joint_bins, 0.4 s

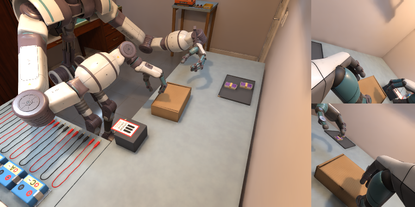R joints 76 45 -68 129 30 -81 62, 623 -61 978, 12 2 -99, 97 23 12, 33, tips 22 30 153, 29 84 155, 6 83 155. L joints 48 32 -8 91 97 -77 23, 710 187 1026, -38 -86 -34, -93 36 11, 54, tips 21 -22 154, 30 -96 155, 6 -96 155. Torso joints 493. Base. Camera 1005 -774 1582, -36 66 -66, 88 47 -1

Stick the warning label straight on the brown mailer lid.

111 153 128 146 89 144 142 57 128 130 127 128 123 127 128 125 127 148 128 113 117 123 108 85 52 128 119 128 128 139 128 128 139 128 129 128 128 128
